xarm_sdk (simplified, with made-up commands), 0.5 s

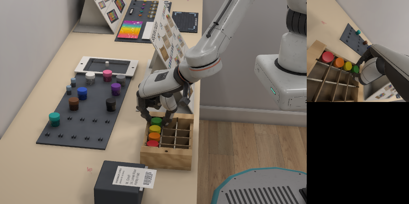R 596 230 59, -10 -28 -96, 88 -47 5, 15, tips 22 41 176, 21 93 178, 10 62 96, -14 59 86, -30 57 77. Base. Camera 801 1549 859, -13 -86 -49, -99 13 2
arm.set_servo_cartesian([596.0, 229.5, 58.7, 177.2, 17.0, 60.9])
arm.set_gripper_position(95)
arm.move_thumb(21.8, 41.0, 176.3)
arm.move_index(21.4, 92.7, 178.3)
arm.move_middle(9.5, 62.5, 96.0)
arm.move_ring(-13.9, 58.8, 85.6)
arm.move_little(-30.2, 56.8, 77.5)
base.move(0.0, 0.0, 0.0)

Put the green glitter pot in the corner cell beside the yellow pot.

arm.set_servo_cartesian([596.1, 229.7, 58.5, 177.3, 16.9, 61.0])
arm.set_gripper_position(111)
arm.move_thumb(22.0, 39.6, 176.3)
arm.move_index(21.5, 94.1, 178.4)
arm.move_middle(9.5, 62.2, 95.7)
arm.move_ring(-13.9, 58.9, 85.3)
arm.move_little(-30.6, 56.7, 77.1)
base.move(0.0, -0.2, 0.0)
